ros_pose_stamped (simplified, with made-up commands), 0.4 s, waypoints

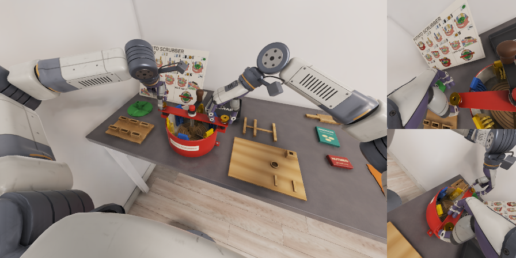R 487 52 163, 0 0 -100, -28 96 0, 44, tips 26 15 125, 24 74 125, 6 74 125, -10 40 66, -21 39 60. L 506 301 164, 0 0 -100, -90 -45 0, 48, tips 9 -11 125, 23 -74 125, 6 -74 125, -10 -41 66, -21 -39 59. Base. Camera 123 26 478, 65 23 -73, 34 -94 0
right_pose: {position: {x: 0.4872, y: 0.0519, z: 0.1626}, orientation: {x: -0.141, y: 0.990, z: 0.002, w: 0.000}}
right_gripper: {position: 0.0441}
right_thumb: {thumb_x: 0.0256, thumb_y: 0.0153, thumb_z: 0.1247}
right_index: {index_x: 0.0242, index_y: 0.0741, index_z: 0.1251}
right_middle: {middle_x: 0.0059, middle_y: 0.0745, middle_z: 0.1250}
right_ring: {ring_x: -0.0098, ring_y: 0.0401, ring_z: 0.0661}
right_little: {little_x: -0.0214, little_y: 0.0391, little_z: 0.0596}
left_pose: {position: {x: 0.5062, y: 0.3006, z: 0.1639}, orientation: {x: -0.850, y: 0.526, z: 0.000, w: 0.002}}
left_gripper: {position: 0.0481}
left_thumb: {thumb_x: 0.0092, thumb_y: -0.0112, thumb_z: 0.1246}
left_index: {index_x: 0.0233, index_y: -0.0743, index_z: 0.1251}
left_middle: {middle_x: 0.0065, middle_y: -0.0741, middle_z: 0.1254}
left_ring: {ring_x: -0.0100, ring_y: -0.0406, ring_z: 0.0658}
left_little: {little_x: -0.0215, little_y: -0.0388, little_z: 0.0595}
base: {forward: 0.0000, left: 0.0000, turn_left: 0.000}

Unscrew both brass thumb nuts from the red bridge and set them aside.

right_pose: {position: {x: 0.4902, y: 0.0528, z: 0.1616}, orientation: {x: -0.142, y: 0.990, z: 0.002, w: 0.000}}
right_gripper: {position: 0.0346}
right_thumb: {thumb_x: 0.0111, thumb_y: 0.0157, thumb_z: 0.1240}
right_index: {index_x: 0.0242, index_y: 0.0743, index_z: 0.1251}
right_middle: {middle_x: 0.0061, middle_y: 0.0738, middle_z: 0.1249}
right_ring: {ring_x: -0.0098, ring_y: 0.0401, ring_z: 0.0662}
right_little: {little_x: -0.0209, little_y: 0.0391, little_z: 0.0591}
left_pose: {position: {x: 0.5076, y: 0.3002, z: 0.1626}, orientation: {x: -0.850, y: 0.526, z: 0.001, w: 0.001}}
left_gripper: {position: 0.0332}
left_thumb: {thumb_x: 0.0180, thumb_y: -0.0176, thumb_z: 0.1248}
left_index: {index_x: 0.0232, index_y: -0.0744, index_z: 0.1250}
left_ring: {ring_x: -0.0100, ring_y: -0.0406, ring_z: 0.0654}
left_little: {little_x: -0.0213, little_y: -0.0388, little_z: 0.0595}
